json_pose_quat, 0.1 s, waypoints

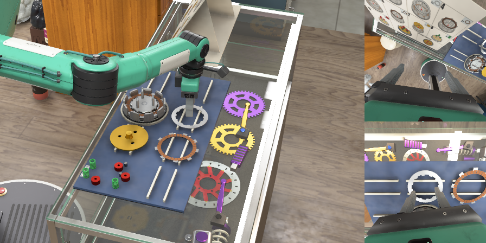R 667 -125 59, 0 0 -100, -9 -100 0, 50. L 560 290 304, 0 0 -100, 0 -100 0, 110. Base. Camera 625 -1501 1170, 1 76 -65, 100 0 2
{"right": {"position": [0.667, -0.125, 0.059], "rotation": [0.000, -0.999, 0.045, -0.001], "gripper": 0.050}, "left": {"position": [0.560, 0.290, 0.304], "rotation": [0.001, 1.000, 0.001, -0.001], "gripper": 0.110}, "base": [0.000, 0.000, 0.000]}

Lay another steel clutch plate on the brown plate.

{"right": {"position": [0.666, -0.125, 0.049], "rotation": [-0.003, -0.999, 0.047, -0.002]}, "left": {"position": [0.559, 0.290, 0.305], "rotation": [0.000, 1.000, 0.001, -0.001]}}
